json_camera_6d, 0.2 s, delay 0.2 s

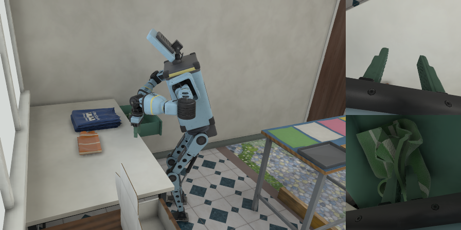R -342 6 2501, -28 55 79, 32 83 -46, 10. L -214 110 1666, -6 92 39, -16 38 -91, 49. Base. Camera 1769, 6 -91 -40
{"right": {"position": [-0.342, 0.006, 2.501], "rotation": [0.906, -0.120, 0.407, 0.318, 0.827, -0.463], "gripper": 0.010}, "left": {"position": [-0.214, 0.110, 1.666], "rotation": [0.985, 0.121, -0.123, -0.160, 0.380, -0.911], "gripper": 0.049}, "base": [0.000, 0.000, 0.000]}

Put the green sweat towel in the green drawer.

{"right": {"position": [-0.330, 0.047, 2.487], "rotation": [0.906, -0.122, 0.406, 0.295, 0.869, -0.398], "gripper": 0.006}, "left": {"position": [-0.214, 0.111, 1.666], "rotation": [0.985, 0.121, -0.123, -0.160, 0.380, -0.911], "gripper": 0.049}, "base": [0.000, 0.000, 0.000]}
